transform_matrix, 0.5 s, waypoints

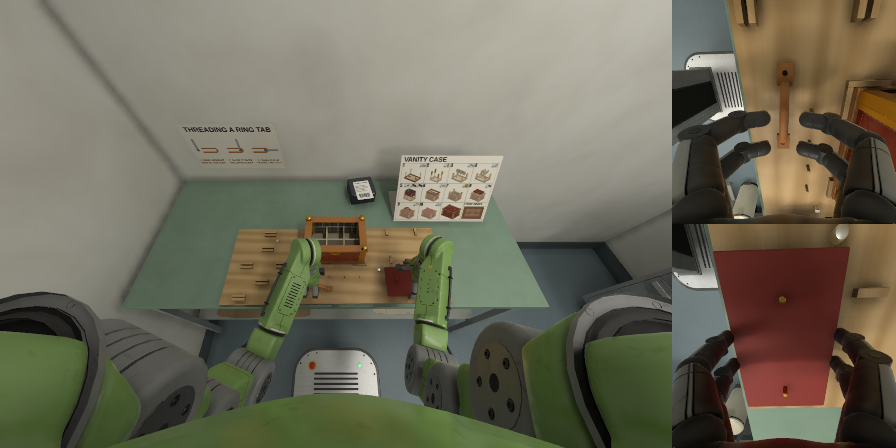R 400 -290 49, 0 0 -100, 100 1 0, 110, tips 19 -63 148, 18 63 148, -18 63 148, -18 -63 148. L 383 85 67, 0 0 -100, 100 -5 0, 28, tips 18 22 131, 18 -21 131, -18 -22 130, -18 22 131. Base. Head 0 56. Camera 103 -1 877, 56 0 -83, 0 -100 0
right matrix: -0.008 1.000 -0.002 0.400 1.000 0.008 -0.001 -0.290 -0.001 -0.002 -1.000 0.049; gripper: 0.110; thumb: 0.019 -0.063 0.148; index: 0.018 0.063 0.148; middle: -0.018 0.063 0.148; ring: -0.018 -0.063 0.148
left matrix: 0.051 0.999 -0.001 0.383 0.999 -0.051 0.000 0.085 0.000 -0.001 -1.000 0.067; gripper: 0.028; thumb: 0.018 0.022 0.131; index: 0.018 -0.021 0.131; middle: -0.018 -0.022 0.130; ring: -0.018 0.022 0.131
base: 0.000 0.000 0.000
head: 0.001 0.978

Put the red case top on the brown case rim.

right matrix: -0.008 1.000 -0.003 0.450 1.000 0.008 0.000 -0.201 0.000 -0.003 -1.000 0.180; gripper: 0.095; thumb: 0.019 -0.040 0.150; index: 0.018 0.027 0.150; middle: -0.018 0.026 0.150; ring: -0.018 -0.026 0.149
left thumb: 0.018 0.023 0.131; index: 0.018 -0.022 0.131; middle: -0.018 -0.022 0.131
head: 0.003 0.978
